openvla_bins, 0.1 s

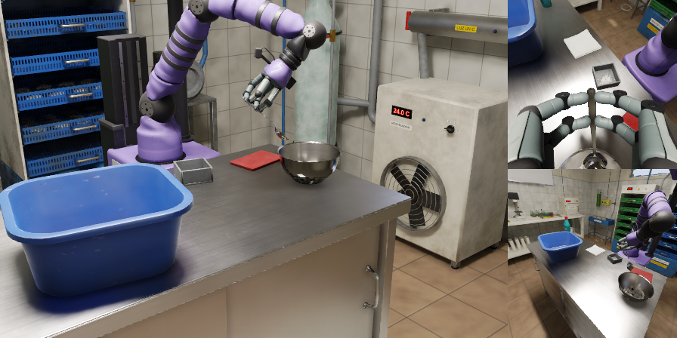R -12 -172 1590, -66 73 19, -15 -37 92, 6, tips 18 -12 130, 18 11 130, -18 10 131, -18 -10 131. Camera 619, -1 -94 -35

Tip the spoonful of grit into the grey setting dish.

133 131 130 125 129 128 0 128 128 128 128 128 128 128 128 128 128 128 128
